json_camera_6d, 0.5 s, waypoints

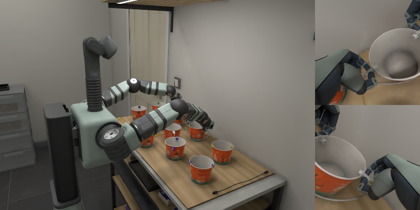R 296 156 1408, 1 79 61, 69 -45 56, 1, tips 15 28 90, 16 46 92, 6 37 53, -9 36 47. L 206 125 1499, 6 100 6, -74 8 -67, 1, tips 16 -28 91, 16 -46 92, 5 -38 52, -8 -36 47. Base. Camera 677, 2 -95 -32
{"right": {"position": [0.296, 0.156, 1.408], "rotation": [-0.721, -0.419, 0.552, 0.693, -0.449, 0.564], "gripper": 0.001, "thumb": [0.015, 0.028, 0.090], "index": [0.016, 0.046, 0.092], "middle": [0.006, 0.037, 0.053], "ring": [-0.009, 0.036, 0.047]}, "left": {"position": [0.206, 0.125, 1.499], "rotation": [0.674, 0.004, -0.739, -0.737, 0.079, -0.671], "gripper": 0.001, "thumb": [0.016, -0.028, 0.091], "index": [0.016, -0.046, 0.092], "middle": [0.005, -0.038, 0.052], "ring": [-0.008, -0.036, 0.047]}, "base": [0.000, 0.000, 0.000]}

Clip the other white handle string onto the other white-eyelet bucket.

{"right": {"position": [0.302, 0.155, 1.413], "rotation": [-0.723, -0.419, 0.550, 0.691, -0.450, 0.566], "gripper": 0.000, "thumb": [0.019, 0.042, 0.083], "index": [0.020, 0.032, 0.081], "middle": [0.006, 0.036, 0.054], "ring": [-0.009, 0.036, 0.047]}, "left": {"position": [0.214, 0.124, 1.501], "rotation": [0.673, 0.004, -0.739, -0.737, 0.081, -0.671], "gripper": 0.000, "thumb": [0.019, -0.043, 0.084], "index": [0.020, -0.030, 0.081], "middle": [0.005, -0.038, 0.052], "ring": [-0.008, -0.036, 0.047]}, "base": [0.000, 0.000, 0.000]}
